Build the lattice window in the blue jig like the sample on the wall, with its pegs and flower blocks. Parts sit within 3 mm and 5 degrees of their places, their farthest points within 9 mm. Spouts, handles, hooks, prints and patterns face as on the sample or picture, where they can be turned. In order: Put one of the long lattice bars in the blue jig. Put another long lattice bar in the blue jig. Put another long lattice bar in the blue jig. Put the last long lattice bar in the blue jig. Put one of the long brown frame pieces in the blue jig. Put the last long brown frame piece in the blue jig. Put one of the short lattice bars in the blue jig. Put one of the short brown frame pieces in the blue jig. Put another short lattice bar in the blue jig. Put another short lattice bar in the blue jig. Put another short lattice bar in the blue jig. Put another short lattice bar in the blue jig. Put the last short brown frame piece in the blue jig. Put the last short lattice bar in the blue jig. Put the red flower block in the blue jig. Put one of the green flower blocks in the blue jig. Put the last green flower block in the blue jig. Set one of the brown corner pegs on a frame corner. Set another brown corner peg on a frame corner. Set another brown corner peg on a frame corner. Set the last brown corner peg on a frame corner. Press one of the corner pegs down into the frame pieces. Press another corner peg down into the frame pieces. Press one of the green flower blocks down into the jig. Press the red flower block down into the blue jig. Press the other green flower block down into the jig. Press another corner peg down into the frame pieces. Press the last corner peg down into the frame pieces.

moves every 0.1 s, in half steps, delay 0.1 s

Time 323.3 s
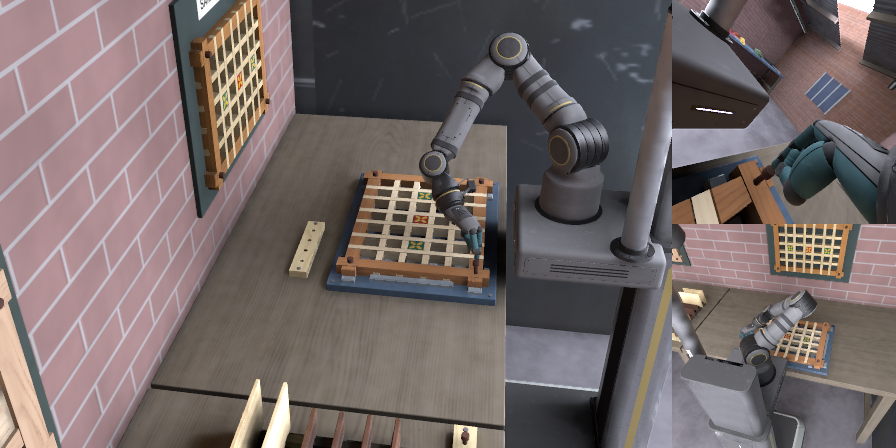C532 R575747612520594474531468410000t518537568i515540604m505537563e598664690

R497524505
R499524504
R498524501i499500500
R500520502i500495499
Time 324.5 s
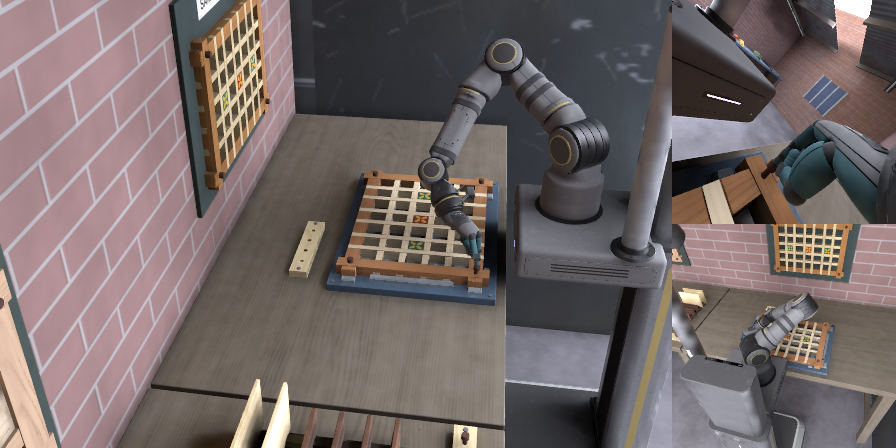C532 R575751612520594472531466411000t518537568i514543605m505537563e596668691

R500518502i501491497
R500520502
R500520502i501493497
R498520501i501492497
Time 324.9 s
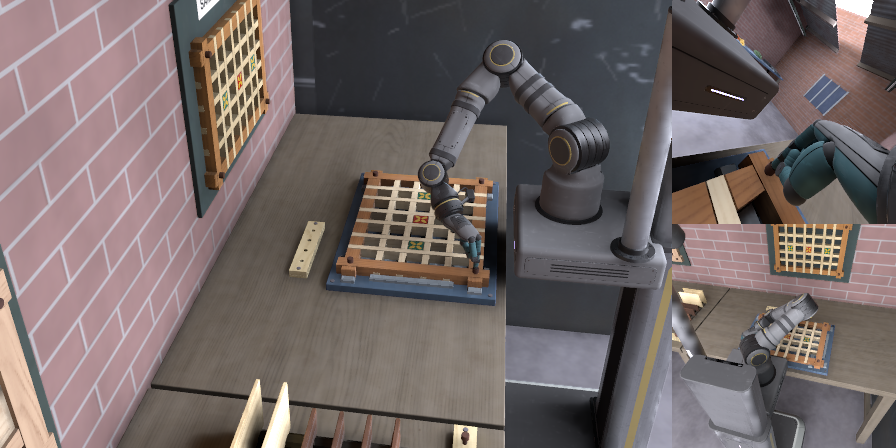C532 R575753612520594472531466411000t518537568i514540605m505537563e595668691

R497520503
R497520503
R498522501
R498522501i501494498
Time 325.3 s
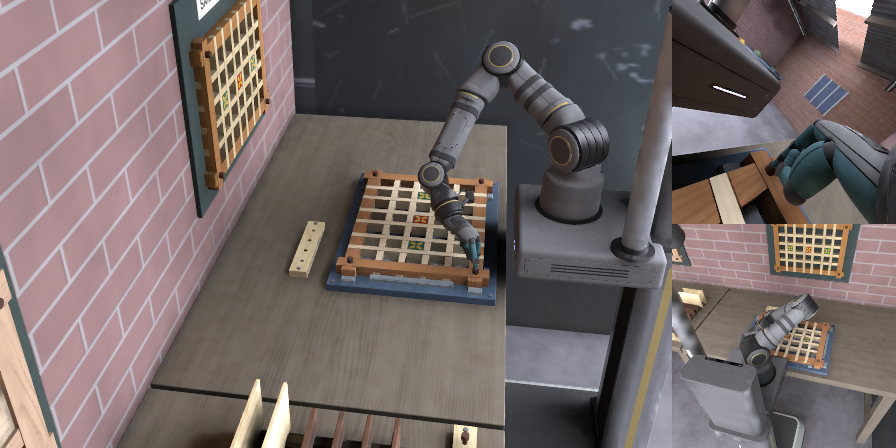C532 R575753613521594472532466411000t518537568i514540605m505537563e595669691

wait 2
R498488500503500503500
R500472500507502504500
R500446500512502509500
R502424499517502513500i500499499
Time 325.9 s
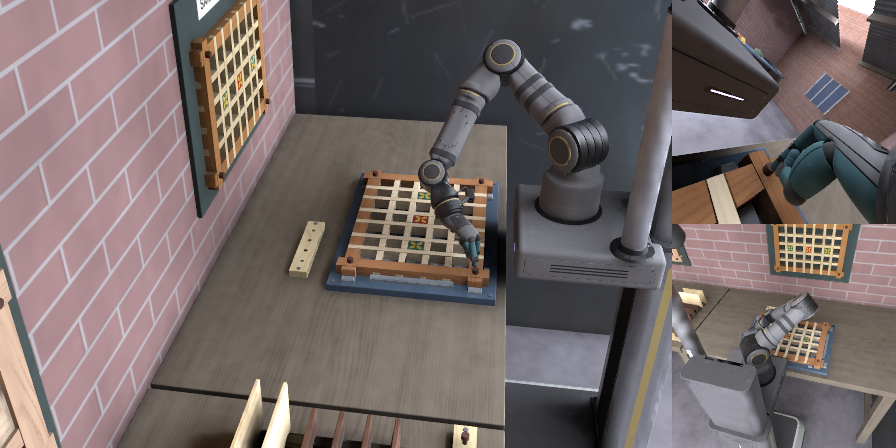C532 R575750613518595474532469410000t518537568i515536603m505537563e597665691

R502412499521502514500i500501500
R503408497523500514500i499504501
R503408497523500514500i499505502
R505408497521500514500
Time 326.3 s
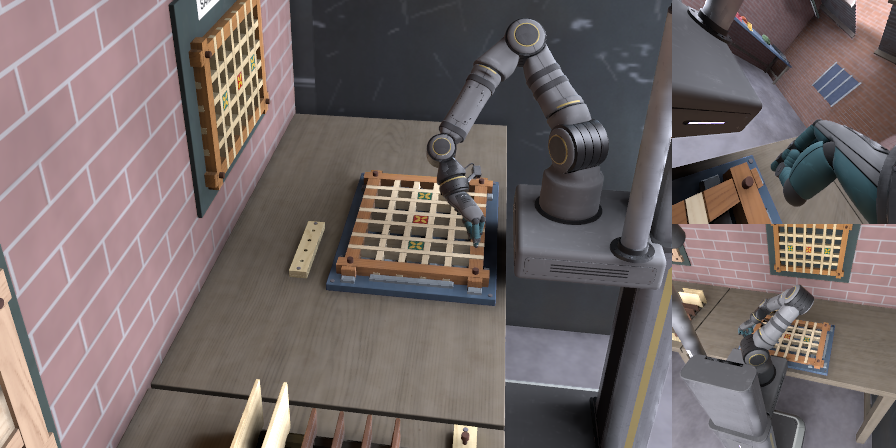C532 R574737613511598484533481407000t518537568i515537604m505537563e605654686

R505410495521502514500i500501501
R505412495521502514500i500501500
R503426497518502511500
R502446499515500508500i500501500
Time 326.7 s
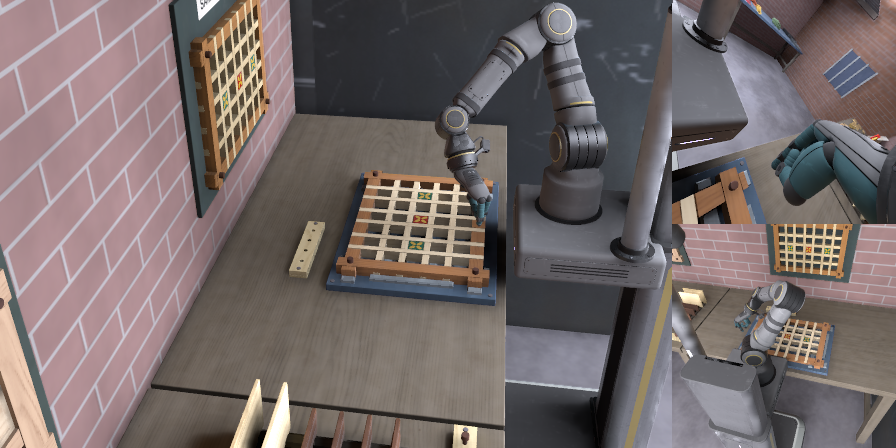C532 R575723612503600496533495406000t518537568i515540604m505537563e617642679

R500468500i500499500
Ri500498500
R500494500
Ri500501500
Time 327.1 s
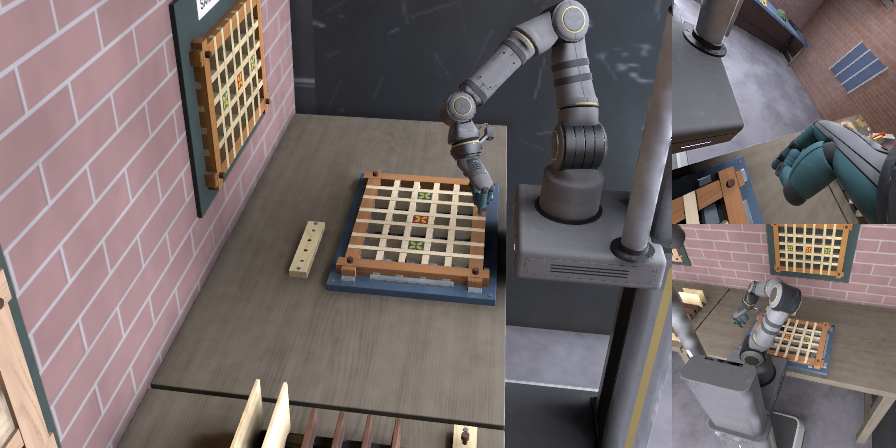C532 R575718612500600501533501406000t518537568i515539604m505537563e623640676

Ri500501500
hold
hold
Rt500500506i499507502m500500503
Rt498493525i499523505m499504519
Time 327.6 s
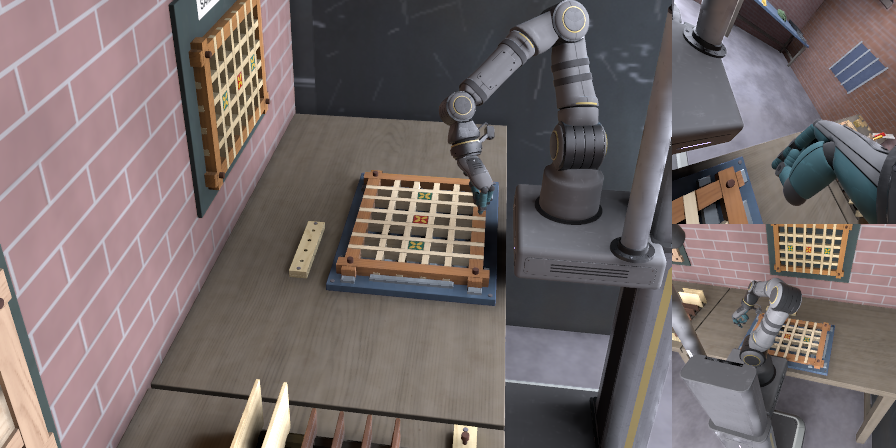C532 R575717612500600501533501406000t518537568i514541605m505537563e623640676

Rt496472536i500539502m498524537
Rt496457530i503539499m498544538
Rt497460514i502528496m499545524
Rt499473501i502517496m500529509
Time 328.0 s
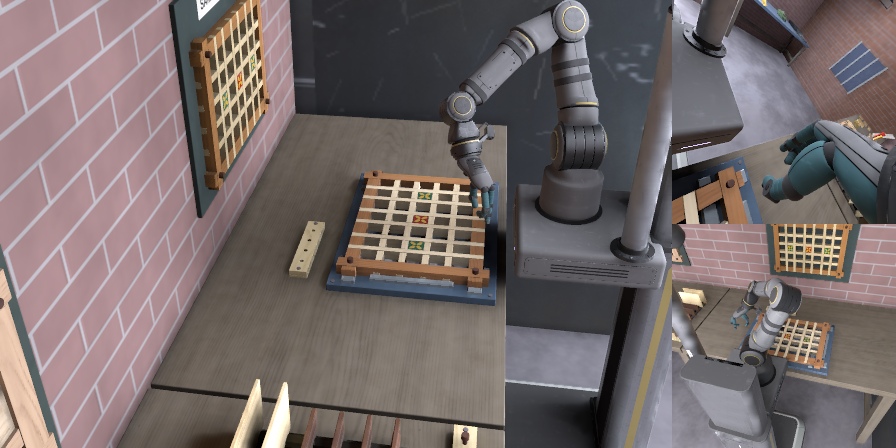C532 R575717612500600501533501406062t513502605i516581607m503572605e623640676

Ri502508498m500517501
hold
Rm500506499
hold
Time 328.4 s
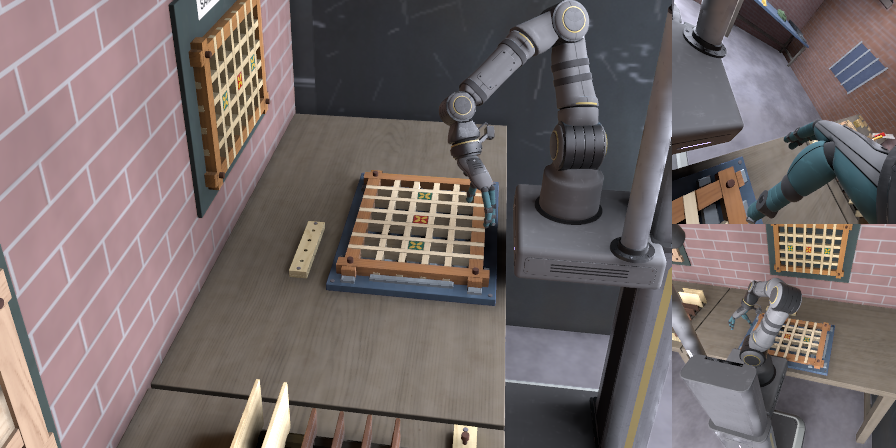C532 R575717612500600501533501406081t513490603i517589604m503589606e623640676

hold
hold
hold
hold
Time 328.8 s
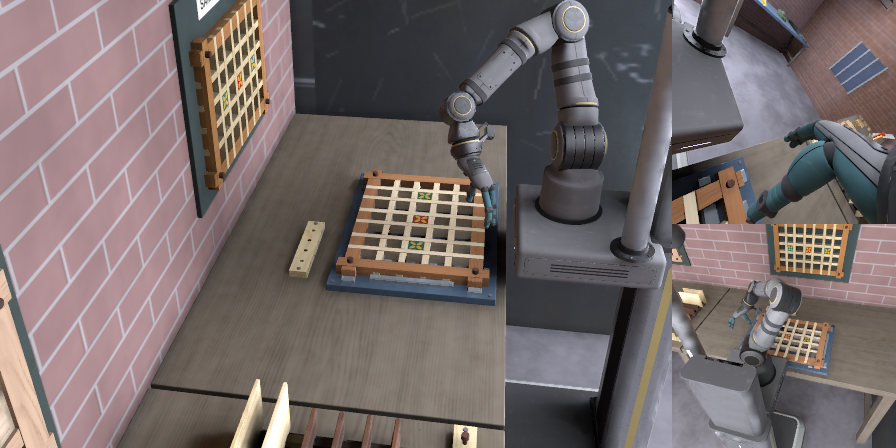C532 R575717612500600501533501406081t513490603i517589604m503590605e623640676

hold
hold
hold
hold
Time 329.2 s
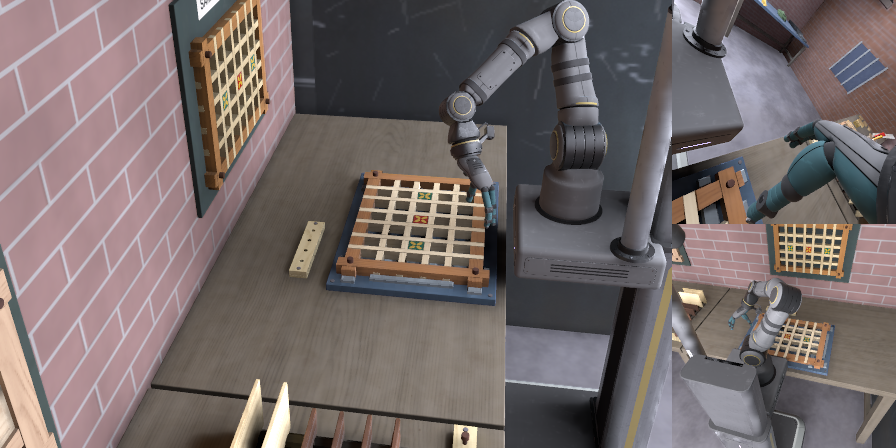C532 R575717612500600501533501406081t513490603i517589604m503590605e623640676

done
